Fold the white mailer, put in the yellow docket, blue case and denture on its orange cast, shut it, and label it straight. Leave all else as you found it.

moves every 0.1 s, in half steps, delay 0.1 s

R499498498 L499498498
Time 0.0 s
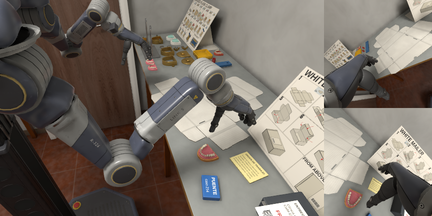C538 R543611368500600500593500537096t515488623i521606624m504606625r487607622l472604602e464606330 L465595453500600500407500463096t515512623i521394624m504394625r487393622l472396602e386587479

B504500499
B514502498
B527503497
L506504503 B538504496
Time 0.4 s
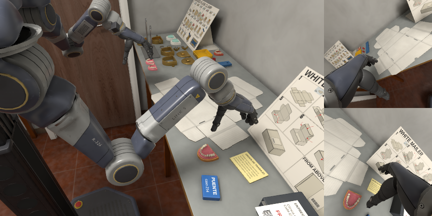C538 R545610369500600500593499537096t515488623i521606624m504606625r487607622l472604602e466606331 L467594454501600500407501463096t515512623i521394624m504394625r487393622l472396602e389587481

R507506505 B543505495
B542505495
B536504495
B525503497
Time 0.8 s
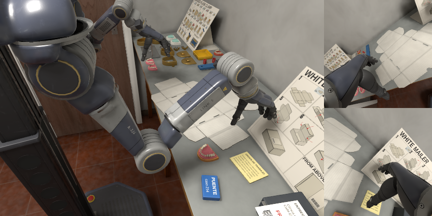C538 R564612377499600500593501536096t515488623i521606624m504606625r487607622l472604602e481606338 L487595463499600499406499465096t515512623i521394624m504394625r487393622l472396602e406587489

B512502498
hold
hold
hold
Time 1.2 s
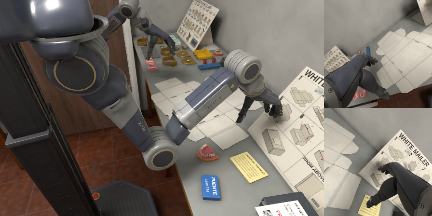C538 R566610377500600500594500535096t515488623i521606624m504606625r487607622l472604602e486606341 L490594464500600500406500465096t515512623i521394624m504394625r487393622l472396602e412587492

hold
hold
hold
hold
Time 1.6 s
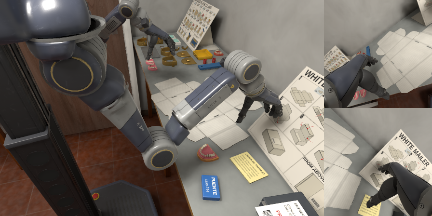C538 R567611378500600500594500535096t515488623i521606624m504606625r487607622l472604602e487606341 L491595464500600500406500465096t515512623i521394624m504394625r487393622l472396602e412587492

hold
hold
hold
L500502500
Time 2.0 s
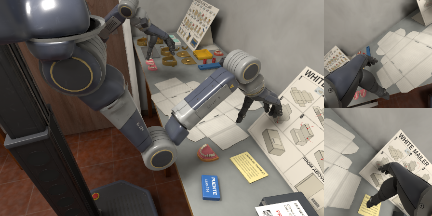C538 R566611377500600500594500535096t515488623i521606624m504606625r487607622l472604602e487606341 L490594464500600500406500465096t515512623i521394624m504394625r487393622l472396602e412587492

R500498500e505504501 L499506498e503506501
Re511508503 L499512498e503512501
Re514512504 L498516497e503518501
Re515514503 L497520499e503522501
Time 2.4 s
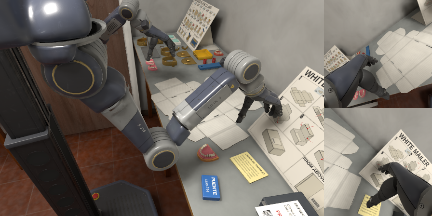C538 R567611378500600500594500535096t515488623i521606624m504606625r487607622l472604602e488607341 L491597464500600500406500465096t515512623i521394624m504394625r487393622l472396602e412589492

Re518518503 L497526499e503528501
R499496498e521520504 L499530498e503532501
Re525520507 L499534498e503534501
Re526522506 L499536498e501538502
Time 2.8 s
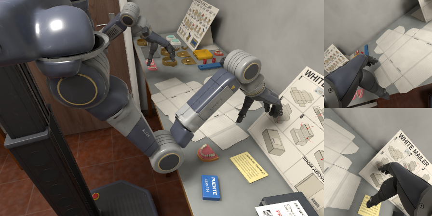C538 R567611378500600500594500535096t515488623i521606624m504606625r487607622l472604602e492612342 L491604464500600500406500465096t515512623i521394624m504394625r487393622l472396602e412597492

Re526522506 L497540499e501540502
Re526522506 L497540499e500542500
Re526520506 L499540498e500542500
Re526520506 L498540497e500540500
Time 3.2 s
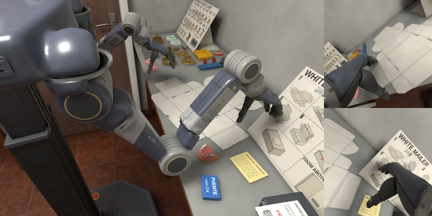C538 R567611378500600500594500535096t515488623i521606624m504606625r487607622l472604602e498617344 L491613464500600500406500465096t515512623i521394624m504394625r487393622l472396602e412606492

Re526518506 L498542497e500540500
Re525518507 L497540499e500540500
Re525518507 L497536499e503538501
R497500499e525516507 L499532498e506536503
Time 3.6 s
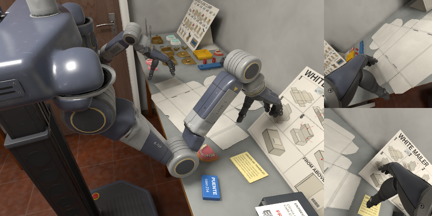C538 R567611377500600500594500535096t515488623i521606624m504606625r487607622l472604602e502620345 L491621464500600500406500465096t515512623i521394624m504394625r487393622l472396602e412613492

Re522514506 L499530498e506532503
R499500498e517510506 L499526498e503528501
Re512508505 L497520499e500522500
L497514499e500516500
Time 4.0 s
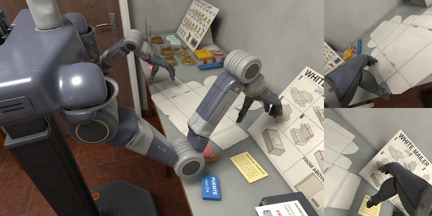C538 R567611378500600500594500535096t515488623i521606624m504606625r487607622l472604602e507624346 L491628464500600500406500465096t515512623i521394624m504394625r487393622l472396602e412620492

L499510498e501510502
Le503504501
hold
L497500499
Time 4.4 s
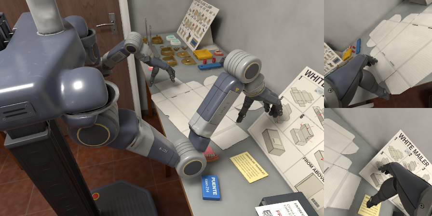C538 R567611378500600500594500535096t515488623i521606624m504606625r487607622l472604602e508624347 L491630464500600500406500465096t515512623i521394624m504394625r487393622l472396602e413622492

hold
hold
hold
Rt509505502i500504498m500501500
Rt540530500i501512494m500511498r500505499l500501499
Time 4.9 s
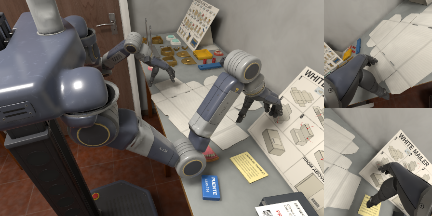C538 R567611378500600500594500535096t517489623i521606624m504606625r487607622l472604602e508624347 L491630464500600500406500465096t515512623i521394624m504394625r487393622l472396602e412622492

Rt558560485i504528483m500526493r498515494l497504497
Rt546583464i505535474m500534486r497523488l493512491
Rt504584453i505528477m501527485r496525484l490517485
Rt481557466i502513487m501516488l491515485
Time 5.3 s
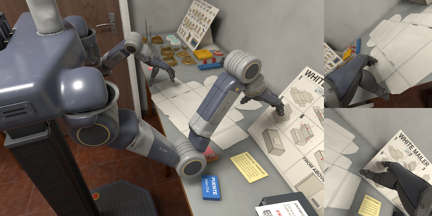C538 R567611378500600500594500535050t578576591i526639602m504642612r484631610l466614596e508624347 L491630464500600500406500465096t515512623i521394624m504394625r487393622l472396602e412622492

Rt484525484m500509492r498511491l494510489
Rt490507497i498494506m500502498l497504495
Rt496492507i492470523m499475515r500489508l499500500
Rt491478512i491438530m499421513r503444519l503471517
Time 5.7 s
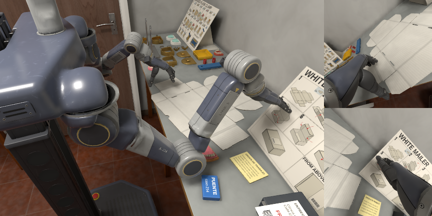C538 R567611378500600500594500535027t559601577i525639602m504648607r483641602l460622587e508624347 L491630464500600500406500465096t515512623i521394624m504394625r487393622l472396602e412622492

Rt482464510i494419518m501405480r506409493l512431508
Rt471457499i498437503m503431453r506421454l516424476
Rt473464493m502473459r504461448l511452458
Rt484480494i501491498l507487470
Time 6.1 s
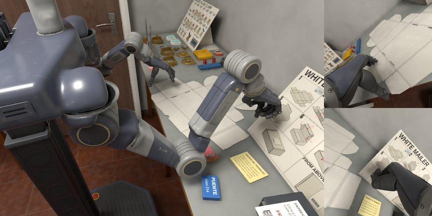C538 R567611378500600500594500535000t535559586i516553626m506546585r489542582l473542582e508624346 L491630464500600500406500465096t515512623i521394624m504394625r487393622l472396602e412622492

Rt493493498i500497499m500499494l503499490
Rt498498499i500498500l501500495
Rt498498499 Lm500503500
Ri500499500l500501497 Li498500500m500520498r500513502l500503502
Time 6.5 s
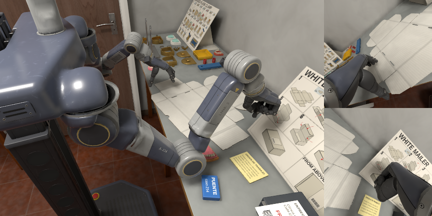C538 R567611378500600500594500535000t523545581i517549625m506544574r490540566l478538561e508624346 L491630464500600500406500465096t515512623i521394624m504394625r487393622l472396602e412622492

Li496500500m500547483r501546492l502524507
Rt499500499 Li495500500m502555459r502560468l506556494
Lm502537455r502547450l507560465
Li498500500m502513469r502519457l504535454
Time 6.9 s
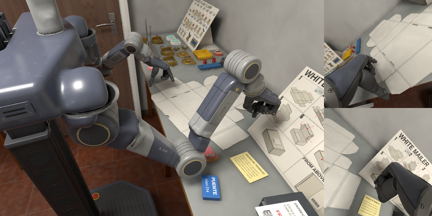C538 R567611378500600500594500535000t522544580i517548625m506544574r490540566l478539560e508624346 L491630464500600500406500465074t515512623i516395624m505451595r488451600l476442604e412622492

Ll501507469
hold
Lt500499500i500502500r500500497l501499495
R503504529502496496500 L519500510501508497500t500490501i500510501
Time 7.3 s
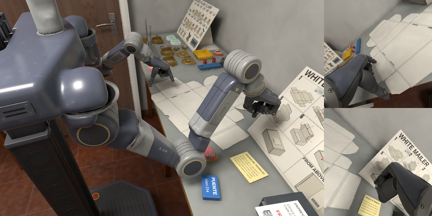C538 R567611378500600500594500535000t521544580i517548625m506544574r490540566l478539560e508624346 L491630464500600500406500465072t515512623i515395624m506456575r490460568l478461563e412622492

R509510571505492493500 L549504525500520496500t500486501i500513501
R512514597504488491500 L567506536499526494500t500486499i500515494l500500499
R513514603504488491500 L569504536499526494500t500488492i500514487
R512514601506488490500 L569504536500526493500t500487484i500512484e520484514
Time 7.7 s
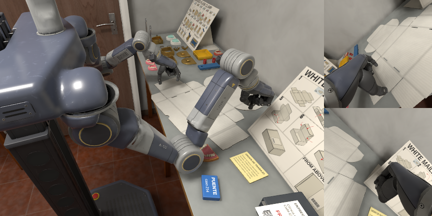C538 R569614397505600503590494542000t521544580i517548625m506544574r490540566l478539560e506624353 L504631471503600499402503481043t515494622i515416618m506456575r490460566l479461560e415621493

R511514600507488489500 L568504535500526493500t501490485i501509489e522482515
R511514600507486489500 L567502533500526493500t500493490i500503495e528484512
R514514600507488489500 L568504535499528491500i500503499e533484509
R514514600506488490500 L570504534499528491500t500498499i500501500e537482509
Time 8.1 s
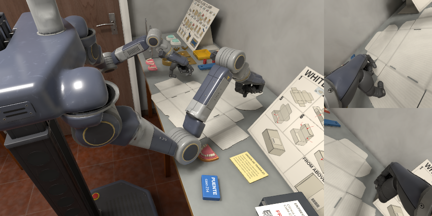C538 R572617419512599508585485550000t521544580i517548625m506544574r490540566l478539560e505623360 L519632479507600498400507502028t516483607i516424607m506456575r490460566l479461560e421617496

R513514599506488490500 L568504535500526493500t500497500i501506499m500500499r500499499l500500499e543480507
R513514599508488491500 L568504535500526493500t500499500i500501500e550478506
R513514599508488491500 L570504534499526491500t500499500i500499500e555478503
R513514599507486489500 L570502534499526491500r500500501l501500500
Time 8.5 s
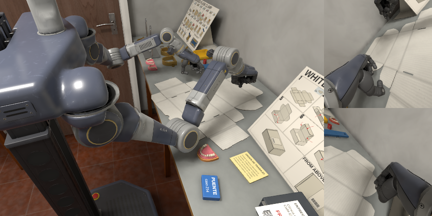C538 R575620439516598513580479556000t521544580i517548625m506544574r490540566l478539560e505620365 L533633486511599496403511519024t516481606i517427607m506456574r490459565l478461559e428613498

R513514599507486489500 L568504535500526493500m500500501
R511530588507490489500 L564510530500524493500
R510552573507492492500 L559516526500522493500
R505574545504494495500 L541526516501516495500
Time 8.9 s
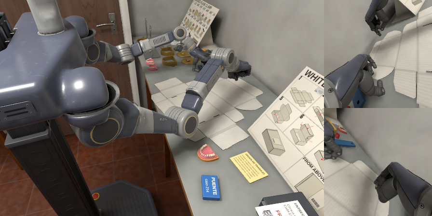C538 R578628462522596519572471563000t521544580i517548625m506544574r490540566l478539560e505612375 L549636495515599492410516539025t516481607i516425607m506456575r490460566l479461559e446607496

R502586515 L524538505
R499578498 L509542499502502499500
R497556495 L502538496
R498544497 L500532496
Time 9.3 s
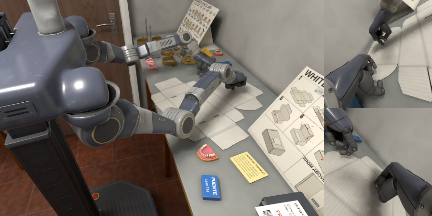C538 R579644465523595520571469563000t521544580i517548625m506544574r490540566l478539560e502616375 L553645496515599492411517543025t516481607i516425607m506456575r490460566l479461559e449608493

R498544497 L498528497e501506495
R497552495i500501500 L499520498
L503510501
R497552495494500506500i500502501
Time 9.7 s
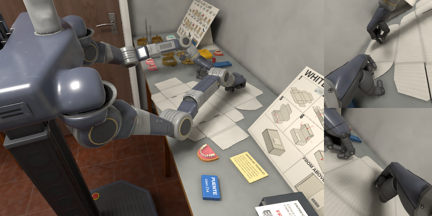C538 R579644465525594523570466562000t521544580i517547624m506544574r490540566l478539560e502616375 L552648495516598493411517543024t515480606i516425607m506456575r490460566l479461559e449609492

Ri499503501
Ri500503501
Ri500503501 L508504498t501501501
L515502494
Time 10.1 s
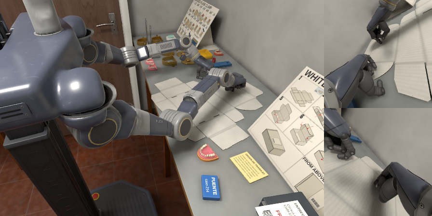C538 R579644465526594524570465562000t521544580i517546624m506544574r490540566l478539560e502616375 L552648495516599493411517543025t516480606i516425607m506456575r490460566l479461559e450609492

Ri499503501 L518500492
L517500493
L515500494
L514500497
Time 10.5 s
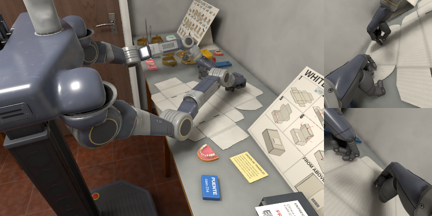C538 R579644465526594524570465562000t521544580i518546624m506544574r490540566l478539560e502616375 L556647493515599493411517543026t517482607i516425607m506456575r490460566l479461559e453608491

L511502496
hold
L510498497t499498499
L510492497
L509486495t499496498
